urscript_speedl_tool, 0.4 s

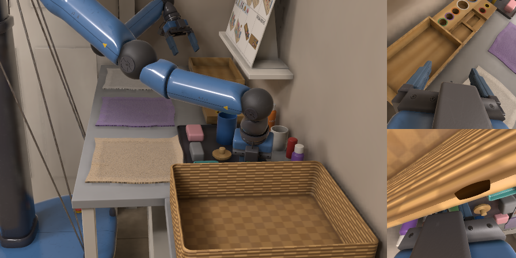R 173 599 1052, 6 95 32, -98 0 19, 31. L -11 497 1825, 41 74 -53, -79 0 -61, 94. Base. Camera 624, 2 42 91, 100 -4 0

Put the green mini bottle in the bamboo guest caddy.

speedl(in_tool([-0.027, 0.006, -0.049, 0.01, 0.01, -0.03]), a=5) # right
rq_move(186) # right
speedl(in_tool([0.000, 0.000, 0.000, 0.00, 0.00, 0.00]), a=5) # left
rq_move(0) # left
set_base([0.000, 0.000, 0.000])
